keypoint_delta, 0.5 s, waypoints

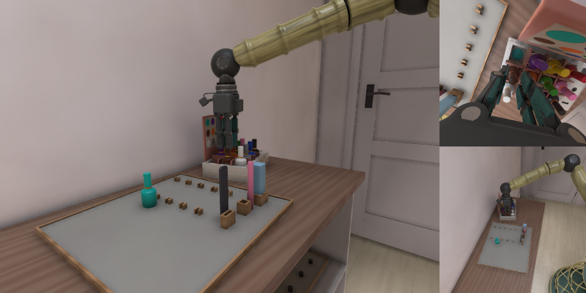R 20 141 727, 0 100 0, 44 0 90, 26. Camera 256, -1 21 98, 100 3 0

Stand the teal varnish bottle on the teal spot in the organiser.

R454475448499500496503500505
